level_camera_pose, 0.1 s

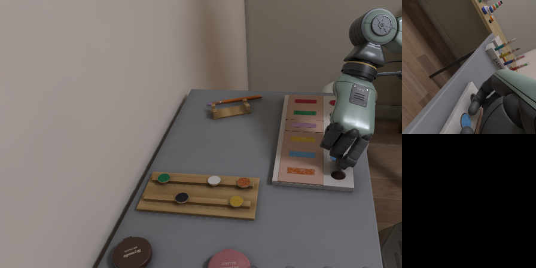R 220 533 627, -34 94 6, -19 0 -98, 12, tips 22 34 129, 24 76 131, 8 53 78, -13 50 70. Base. Camera 548, -6 58 81, 99 11 0
R555633407466594506481500402012t500500500i500500500m500500500r500500500 B500500500

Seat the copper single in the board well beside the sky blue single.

R555633407466594506481500402015t500498500i500504500m500500502r500499502
